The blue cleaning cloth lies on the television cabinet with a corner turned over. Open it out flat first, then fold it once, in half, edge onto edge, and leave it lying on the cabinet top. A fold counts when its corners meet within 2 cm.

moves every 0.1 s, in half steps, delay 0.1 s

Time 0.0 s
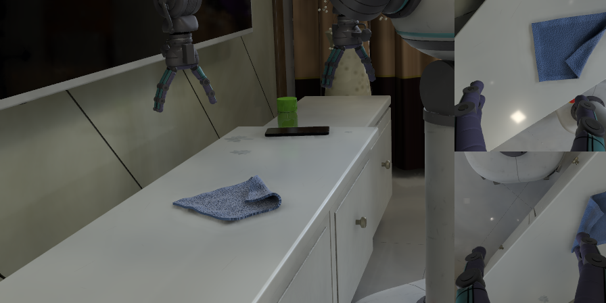C512 R552545595500600500410500456083t500450596i508549597m492549597e595467599 L479546567500600500590500544083t500550596i508451597m492451597e510461548

hold
L506506501502498498500t500496500i500504500m500504500
L519514504503496495500t500493500i500507500m500507500
L539532508508490490500t500490500i500510500m500510500
L558550512513486483500t500489500i500510500m500510500
L571562516514482479500t500491500i500511500m500511500
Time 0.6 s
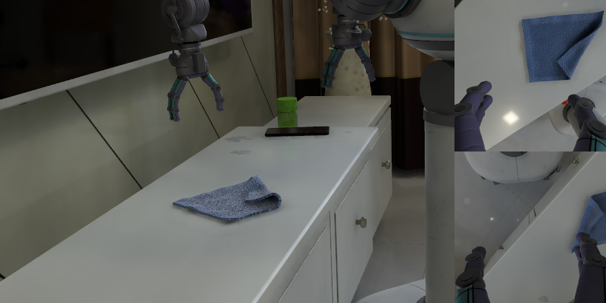C512 R552545595500600500410500456083t500450596i508549597m492549597e595467599 L485551568506600505587493548070t500541596i508460597m492460597e508462548

L578566518515480476500t500493500i500511500m500511500
L576570519515480476500t500495500i500510500m500510500
L573574517514482479500t500495500i500504500m500504500
L562576513513486483500t500494500i500504500m500504500
L546576513510490488500t500501500i500502500m500502500
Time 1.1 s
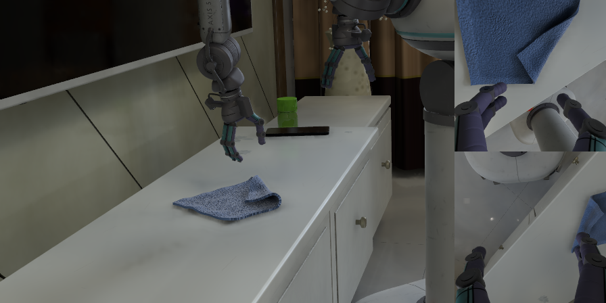C512 R552545595500600500410500456083t500450596i508549597m492549597e595467599 L504569573523595519575470559049t500532596i508472597m492472597e498475547

L529566510505492493500t500493499i500510498m500510498
L515548505t500501500i500501500m500501500
L507526503502500498500t500498500
L502510502t500494499i500501500m500501500
Lt500497500i500499500m500499500
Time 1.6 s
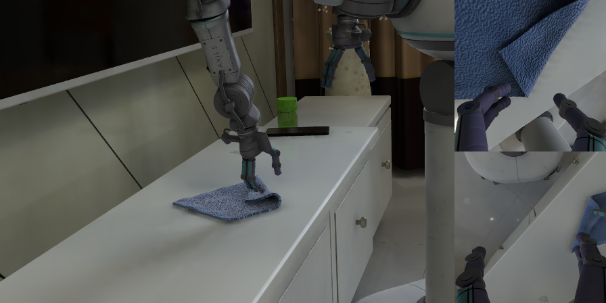C512 R552545595500600500410500456083t500450596i508549597m492549597e595467599 L511584575528593525569462562041t500528596i508476597m492476597e493492547

Lt500499500i500499500m500499500
hold
L500502498
L500506498
L498510500
L498510500
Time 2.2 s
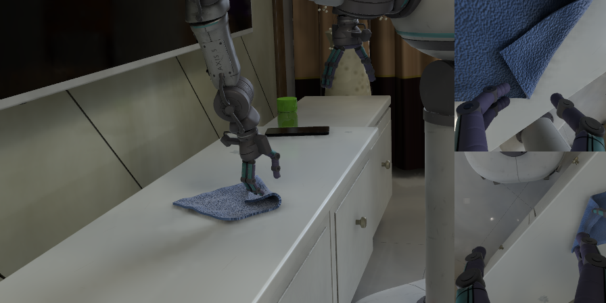C512 R552545595500600500410500456083t500450596i508549597m492549597e595467599 L511585575528593525569462562039t500526596i508475597m492475597e493493547

L500510500
L500510500
L500510498
L500510498
L500512500
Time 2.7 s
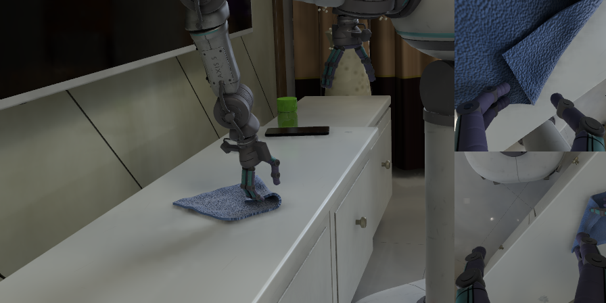C512 R552545595500600500410500456083t500450596i508549597m492549597e595467599 L511588575528593525569462562039t500526596i508475597m492475597e492496547

L500512500
L500510500
L500510500
L500510500
L500512500i500499500m500499500
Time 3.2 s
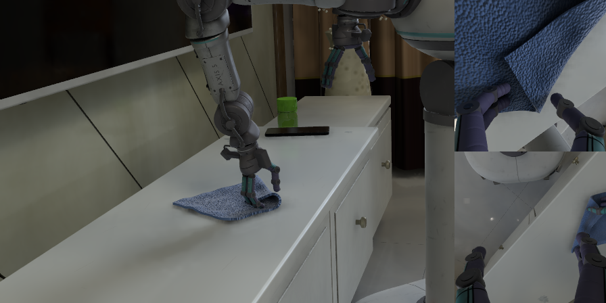C512 R552545595500600500410500456083t500450596i508549597m492549597e595467599 L511591575528593525569462562038t500526596i508476596m492476596e492499547

L500498500
L502496502i500496501m500496501
Lm500496501
Li500497501
Lm500497501
Li500497501
L500498500m500497501
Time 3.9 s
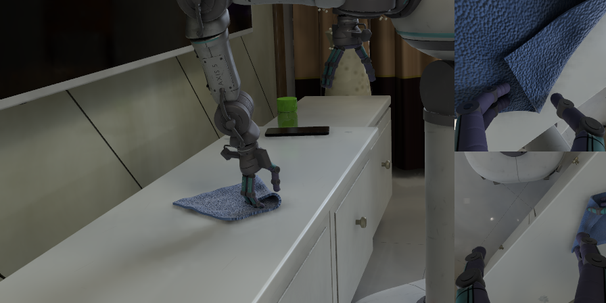C512 R552545595500600500410500456083t500450596i508549597m492549597e595467599 L511591575528593525569463562039t500526596i508475597m492476597e492499547

L500494500
L504492501
L514494509m500497500
L526498517i500501500m500500499
L536500523m500502500
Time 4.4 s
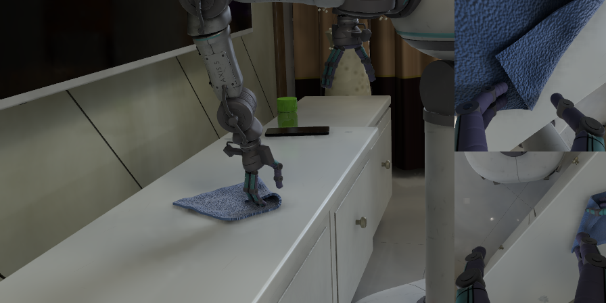C512 R552545595500600500410500456083t500450596i508549597m492549597e595467599 L513590577528593525569462562042t500526596i508473597m492472597e493498548

L538500527m500502500
L541498528
L545498527
L554498523
L559492518
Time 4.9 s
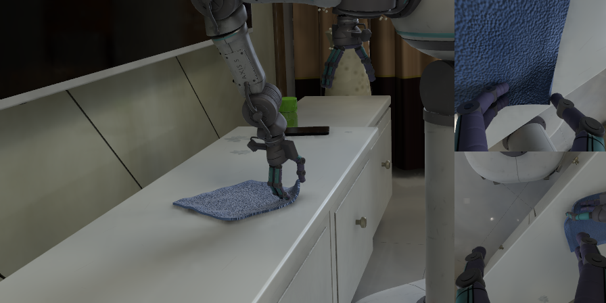C512 R552545595500600500410500456083t500450596i508549597m492549597e595467599 L523590583528593525569462562040t500526596i508474597m492474597e497499556

L554484513
L541478510
L519474504
L491474496498502502500t500497500i500503500m500503500
L458484486495506507500t500495500i500506500m500506500
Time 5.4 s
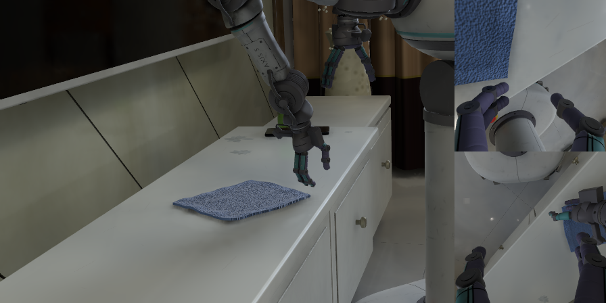C512 R552545595500600500410500456083t500450596i508549597m492549597e595467599 L535585586528593525569463562040t500526596i508474597m492474597e502496562

L430496480494510509500t500495500
L413504474494514509500t500495500i500506500m500506500
L406508471492514512500t500495500i500506500m500506500
L406508471492514512500t500493498i500506498m500506498
L404508471492514512500t500499500i500502500m500502500
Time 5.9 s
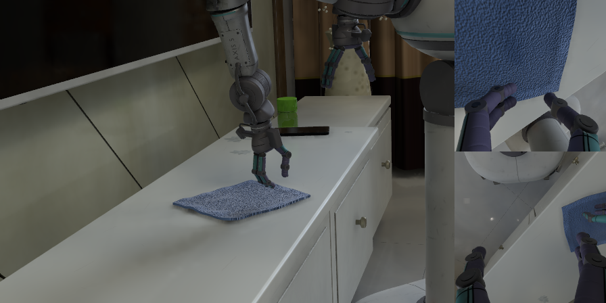C512 R552545595500600500410500456083t500450596i508549597m492549597e595467599 L513585580521596516579473556024t500518596i508482597m492483597e500490559

L404510469492514512500t500497499i500503499m500503499
L405510469492514512500t500489496i500510497m500509497
L410508472492512512500t500500501i500501500m500500501
L423506475494510509500t500503501i500498501m500498501
L445506483495508507500
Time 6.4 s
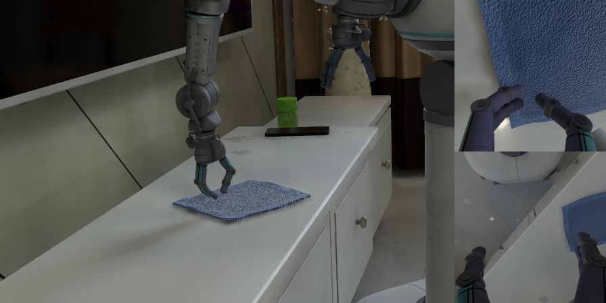C512 R552545595500600500410500456083t500450596i508549597m492549597e595467599 L487587572512599507587486547013t500512595i508488596m492488596e497493555

L469504490m500498500
L487500497498502502500
Li500499500
hold
L502500500
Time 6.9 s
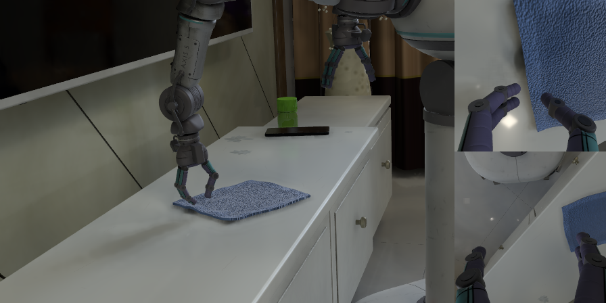C512 R552545595500600500410500456083t500450596i508549597m492549597e595467599 L481588570510599505589489544020t500516596i508485597m492485597e497495554

L502502500
L502510500500498500500
L502518498
L502522498500498500500
L502522500
L502520500
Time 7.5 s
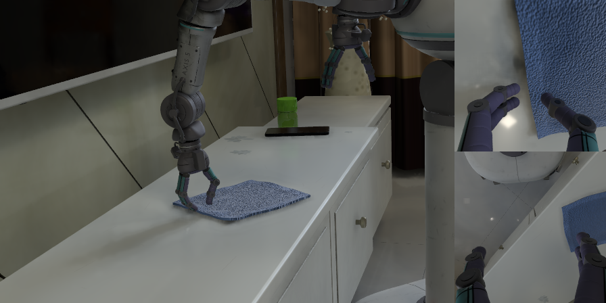C512 R552545595500600500410500456083t500450596i508549597m492549597e595467599 L482591569510599505589489545020t500516596i508485597m492485597e496498555

L502514500
Li500500501m500500501
Lt500496500i500503501m500503501
hold
Lt500496501i500504501m500504501
Lt500496500i500504500m500504500
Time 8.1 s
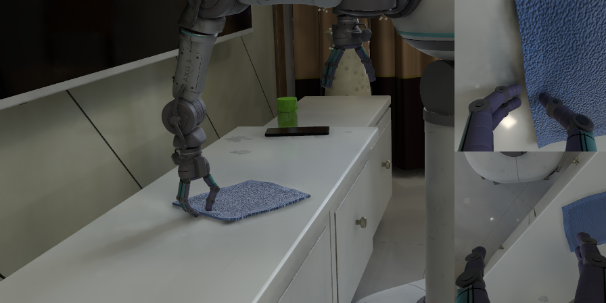C512 R552545595500600500410500456083t500450596i508549597m492549597e595467599 L482594569509599505589490545016t500514596i508487596m492487596e496500555

Lt500495500i500504500m500504500
Lt500494499i500504500m500504500
Lt500498500i500504501m500504501
Lt500500499i500504501m500504501
Li500505500m500504500
Li500505500m500505500
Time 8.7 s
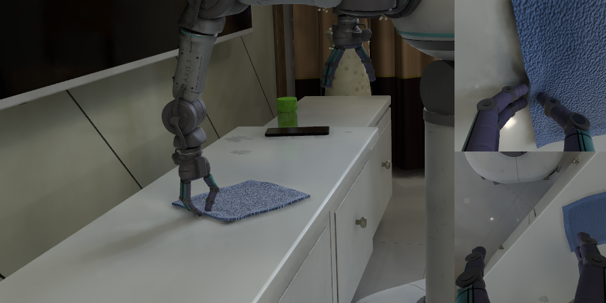C512 R552545595500600500410500456083t500450596i508549597m492549597e595467599 L482594569510599505589489545008t500513596i508493597m492494597e496500555

Lt500500501i500505500m500505500
Lt500501500i500505500m500505500
Li500505500m500505500
Li500505500m500506500
Lm500504500
Lt500494499i500503498m500503498
Lt500492498i500503497m500504497
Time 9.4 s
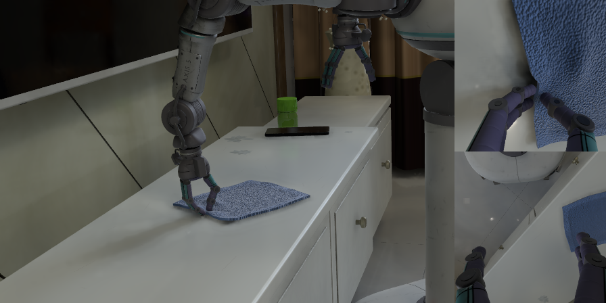C512 R552545595500600500410500456083t500450596i508549597m492549597e595467599 L482594569510599505589489545005t500515596i508500597m492499597e496501555

Li500503498
Lm500504498
hold
L500504500500500500500
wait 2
L505496503500496500500
L510486508500492500500
L520466518500486502500
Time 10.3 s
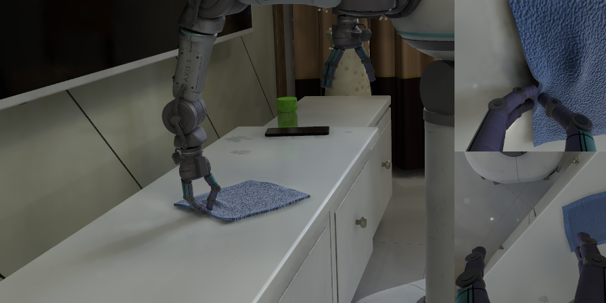C512 R552545595500600500410500456083t500450596i508549597m492549597e595467599 L482593570510599506587488547001t500512595i508501596m492500596e496500555

L530448526500480502500
L542444532498480500500
L549446539498482500500
L554456544498486500500
L559468547
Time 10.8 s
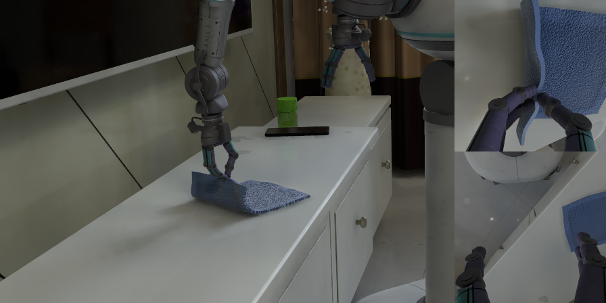C512 R552545595500600500410500456083t500450596i508549597m492549597e595467599 L493580579508599506579490561000t500512596i508501596m492500596e503487561

L562482550500498500500
L562496550500498502500
L555514546
L547530537
L535542529
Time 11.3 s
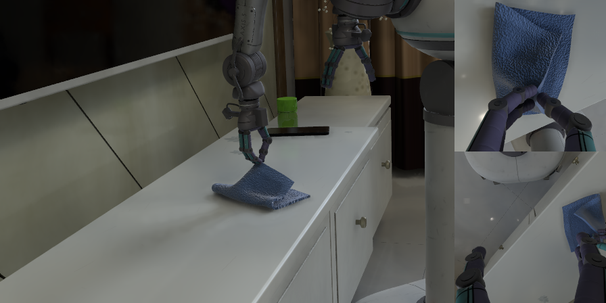C512 R552545595500600500410500456083t500450596i508549597m492549597e595467599 L509579592507600506577491563000t500512595i508501596m492500596e516484572

L527550523
L520544516
L512532510498500502500
L507518505
L502506502500500500500
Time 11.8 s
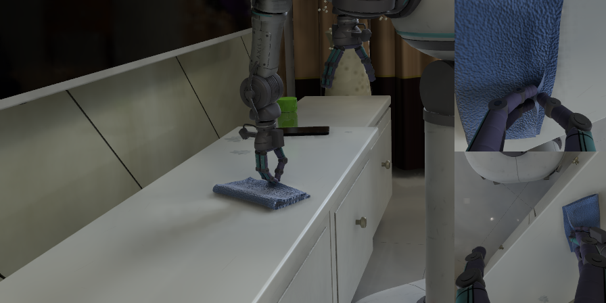C512 R552545595500600500410500456083t500450596i508549597m492549597e595467599 L515590596506600505577492563000t500512595i508501596m492500596e522495577

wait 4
L500498500i500502499
L502498502t500501500i500495501m500495501
L507498505505500495500t500507500i500483501m500484501
L512496510508500490500t500511500i500478500m500479501
L523492520511500485500
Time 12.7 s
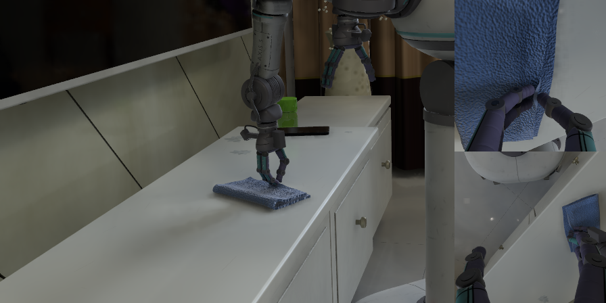C512 R552545595500600500410500456083t500450596i508549597m492549597e595467599 L516590597508599507577489563007t500514596i508496597m492495596e521495577

L532484526515500485500m500489500
L529462522516498499500m500495500
L521440514517496513500
L513426503519494523500t500504501i500496500m500496500
L507422492518494529500t500507501i500493500m500493500
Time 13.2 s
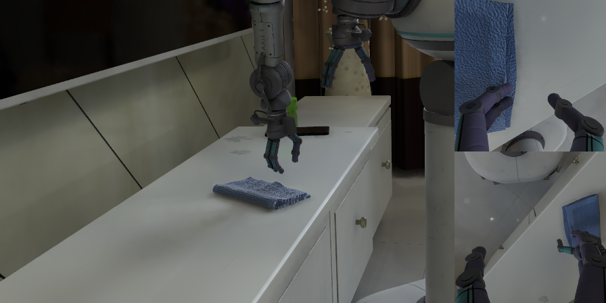C512 R552545595500600500410500456083t500450596i508549597m492549597e595467599 L522584602513597519576478561033t500523596i508478597m492478597e519488574

L503426487518494529500t500510500i500490500m500490500
L501434485518494527500t500511500i500489500m500488500e527438482
L499450488512496520500t500511500i500488500m500488500e528456488
L501468494507498513500t500509500i500491500e517474492
L500486498e507488496
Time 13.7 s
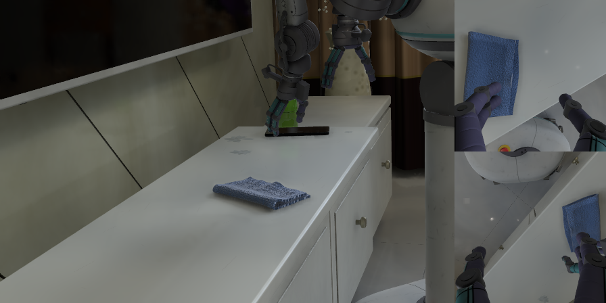C512 R552545595500600500410500456083t500450596i508549597m492549597e595467599 L523563600487592536577487563060t500536596i508465597m492465597e524470570

L500496500502500502500
hold
hold
hold
Lm500499500
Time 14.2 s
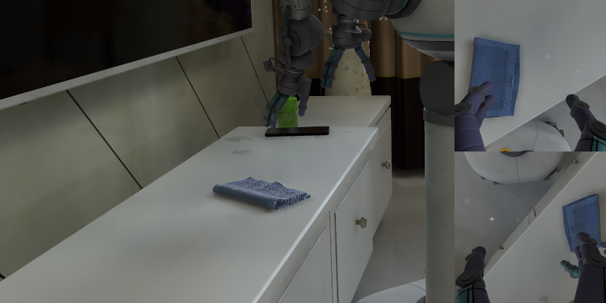C512 R552545595500600500410500456083t500450596i508549597m492549597e595467599 L523562600484591538577488563069t500541596i508460597m492461597e525469569

hold
hold
hold
hold
hold
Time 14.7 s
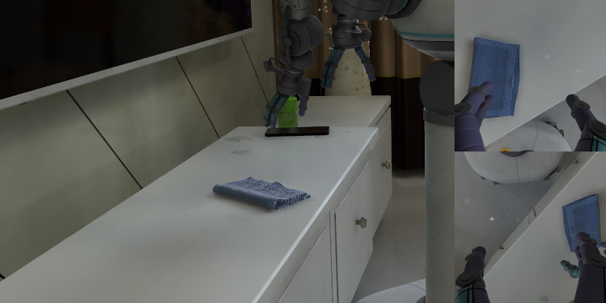C512 R552545595500600500410500456083t500450596i508549597m492549597e595467599 L523562600484591538577488563070t500541596i508460597m492460597e525469569

done
